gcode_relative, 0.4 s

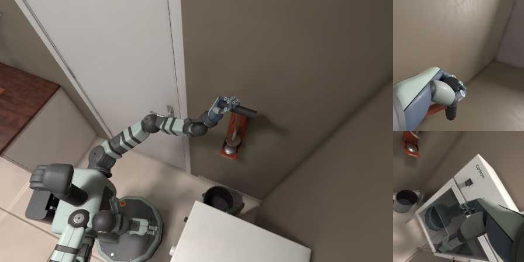R 336 -93 1250, 0 0 -100, 100 0 0, 81, tips 13 -10 103, 18 89 104, 3 90 105, -11 90 102. L 637 252 1609, 48 -53 70, -30 -85 -43, 0, tips 12 -36 101, 17 -41 103, 2 -41 104, -10 -56 102. Camera 549 -209 2261, -3 48 -88, 100 6 0

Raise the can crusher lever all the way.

T1 G91 G1 X-0.1 Y0.5 Z0.1
T2 G91 G1 X19.0 Y54.3 Z16.3 A-8.4 B3.0 C-0.1 S0.0
